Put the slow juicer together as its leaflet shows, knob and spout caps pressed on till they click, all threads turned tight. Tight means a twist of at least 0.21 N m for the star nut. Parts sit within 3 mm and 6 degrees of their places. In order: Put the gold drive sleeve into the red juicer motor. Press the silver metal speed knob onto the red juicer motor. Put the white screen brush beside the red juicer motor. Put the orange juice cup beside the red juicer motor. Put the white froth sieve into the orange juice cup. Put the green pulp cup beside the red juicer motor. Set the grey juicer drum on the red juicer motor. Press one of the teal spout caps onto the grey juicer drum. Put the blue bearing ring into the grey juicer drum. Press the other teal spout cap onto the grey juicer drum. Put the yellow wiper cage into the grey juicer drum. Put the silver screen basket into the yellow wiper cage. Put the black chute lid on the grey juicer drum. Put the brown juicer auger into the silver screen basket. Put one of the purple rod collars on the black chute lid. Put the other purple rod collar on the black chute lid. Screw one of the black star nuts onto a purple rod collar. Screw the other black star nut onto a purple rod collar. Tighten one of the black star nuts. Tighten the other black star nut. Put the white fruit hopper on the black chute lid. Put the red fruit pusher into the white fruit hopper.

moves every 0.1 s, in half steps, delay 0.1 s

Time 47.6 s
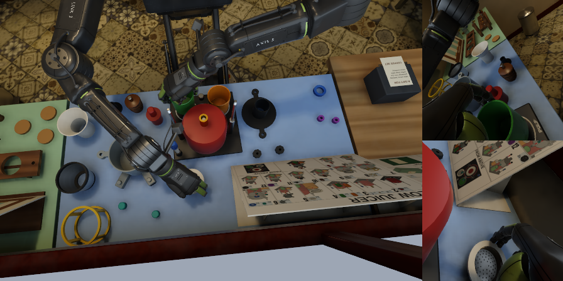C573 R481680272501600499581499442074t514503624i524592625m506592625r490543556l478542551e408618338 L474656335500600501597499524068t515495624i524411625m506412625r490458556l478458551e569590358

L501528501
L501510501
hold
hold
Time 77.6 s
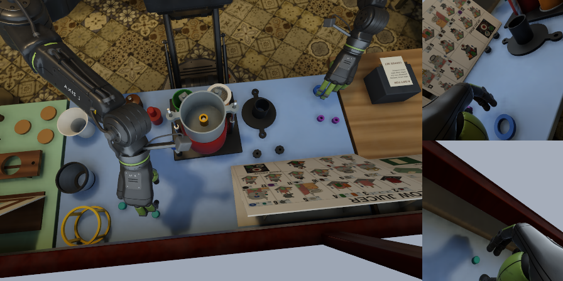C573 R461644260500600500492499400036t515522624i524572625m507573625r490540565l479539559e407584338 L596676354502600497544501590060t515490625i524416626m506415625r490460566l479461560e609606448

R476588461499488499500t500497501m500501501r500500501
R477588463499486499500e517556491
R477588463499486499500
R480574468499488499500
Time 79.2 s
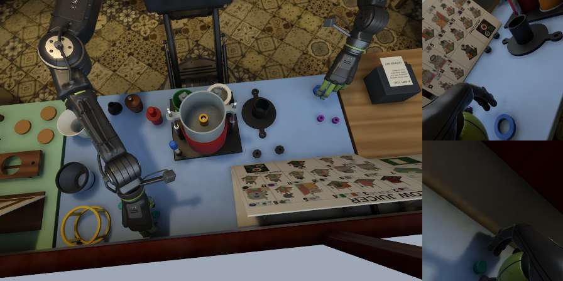C573 R454674246500600499508500400039t515520625i524574625m506574625r490540566l479539560e413607335 L596676354502600497544501590060t515490625i524416626m506415625r490460566l479461560e609606448

hold
R499498501
hold
R499502501t500506500i500496500m500495500
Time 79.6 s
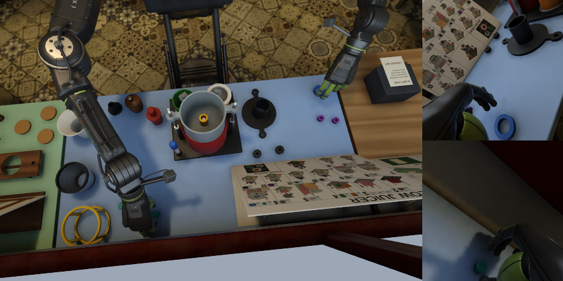C573 R454674246500600499508499400039t515520625i524574625m506574625r490540566l479539560e413607335 L596676354502600497544501590060t515490625i524416626m506415625r490460566l479461560e609606448

R499514501
R497526503t500506500i500496500m500495500
R497528503t500505500i500496500m500494500
R496522502t500505500i500496500m500495500
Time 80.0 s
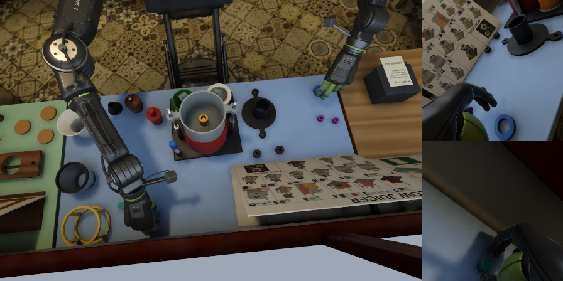C573 R454678246500600500508500400029t515526625i524570625m506569626r490540566l479539560e414609335 L596676354502600497544501590060t515490625i524416626m506415625r490460566l479461560e609606448

R499512501t500505500i500496500m500494500
Rt500505500i500496500m500494500
Rt500505500i500496501m500494500
Rt500500499i500496500m500500499
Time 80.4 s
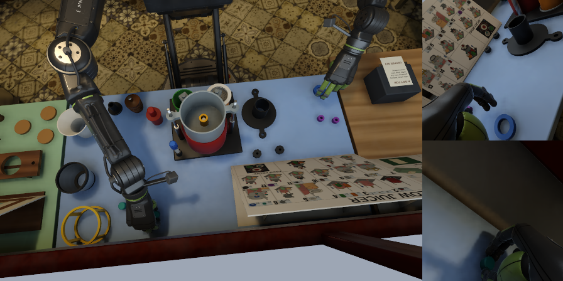C573 R454681246500600499508499400019t515530625i524565625m506563626r490540566l479539560e415611336 L596676354502600497544501590060t515490625i524416626m506415625r490460566l479461560e609606448

Rt500500499i500495500
Ri500493499
Rt500507498i500498499m500496499r500500499l500500499
Rt501515496i499496498m500493498r500500497l500500497
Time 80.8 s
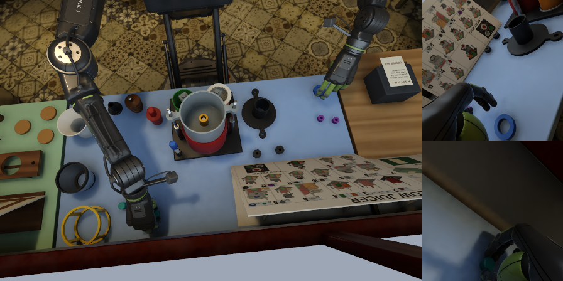C573 R454681246500600499508500400019t515529625i524561626m506563625r490540566l478539560e415611336 L596676354502600497544501590060t515490625i524416626m506415625r490460566l479461560e609606448

Rt501514497i499498499l501500497
Rt502514497i499495499m500494498r500500497
R497496503i499494498m499493498r500500497l501501497
R496488504i499493498
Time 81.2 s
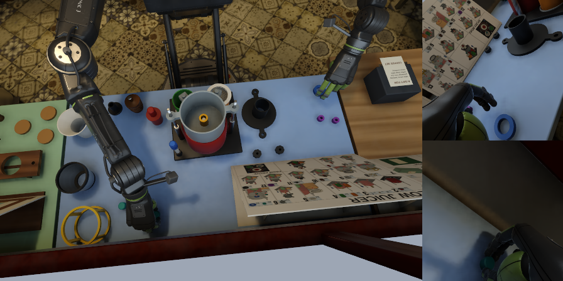C573 R454681246500600500508500400016t515532624i524562626m507562625r490540563l479539557e415611336 L596676354502600497544501590060t515490625i524416626m506415625r490460566l479461560e609606448

R495476512500502500500r500500497
R490454529499506499500t501513496m500493497r500500497l500500498e453454503
R484436550499510499500e432434508
R476426567500512500500t501514496r500501497l500500498
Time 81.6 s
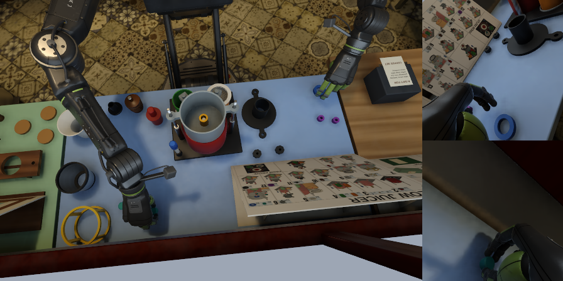C573 R452674250500600499505499400015t515532625i524562626m506562625r490540560l479540554e410606336 L596676354502600497544501590060t515490625i524416626m506415625r490460566l479461560e609606448

R475424575500512500500t501516495i498492497m500492496l500501498
R476426576501514501500t501517494i498491497m500491496
R479426576501514501500t501518494r500501499
R492430580501514499500l500501499e459450527
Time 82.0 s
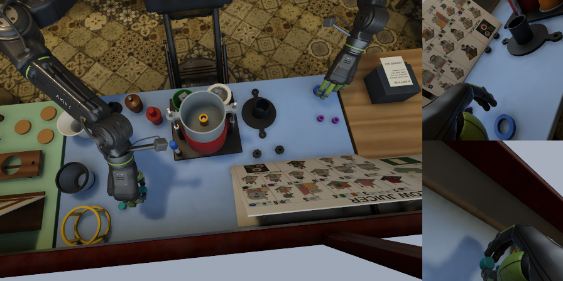C573 R448658266499600498495498400015t515532624i524562625m506561625r490541557l478541552e393593341 L596676354502600497544501590060t515490625i524416626m506415625r490460566l479461560e609606448

R503434585501514499500r500501499e468452525
R513440589501514501500e482458519 L499496501
R520442590501514501500e491460516
R525442591501514501500r499501499e499460513
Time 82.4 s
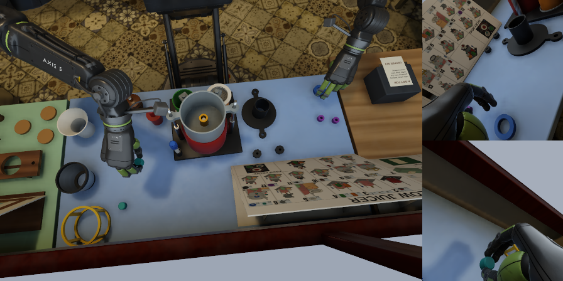C573 R449645284499600497485497401015t515532624i524562625m506561625r490542556l478542551e386583346 L596676354502600497544501590060t515490625i524416626m506415625r490460566l479461560e609605448

R526442592501514501500e507460510
R526442592501514501500e512458508
R525444591503514500500e517458508
R533452588503514500500e531458502
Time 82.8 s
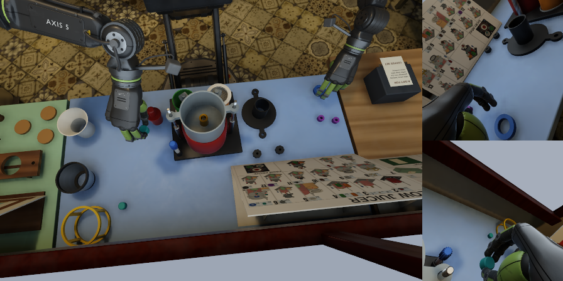C573 R454633303499600497474496403015t515532624i524562625m506561625r490542556l478542551e386574349 L596676354502600497544501590060t515490625i524416626m506415625r490460566l479461560e609606448

R544462585501514501500
R561474578501514501500
R572490572501514501500
R573504565501514501500
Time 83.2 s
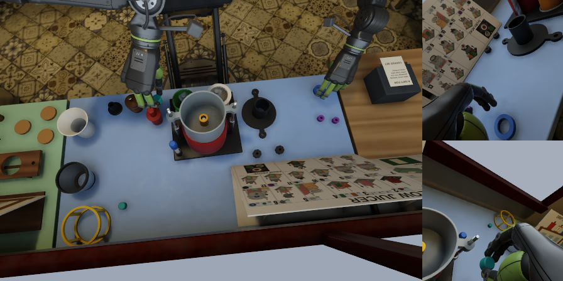C573 R465626321498600497464497407015t515532624i524562625m506561625r490542556l478542551e396566348 L596676354502600497544501590060t515490625i524416626m506415625r490460566l479461560e609605448

R566518555500512500500e593488485
R544542538e570504486
R519562520500502500500
R505556507t501515496i499493498r500501500
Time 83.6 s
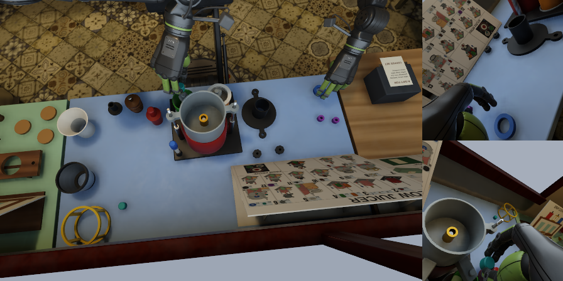C573 R478633331498600497458496409015t515532624i524562625m506561625r490542556l478542551e415564344 L597676354502600497544501590060t515490625i524416626m506415625r490460566l479461560e609606448

R499538501501500499500t501512496i499494498m499493497
R499518501
Rt501513496
Rm500493497
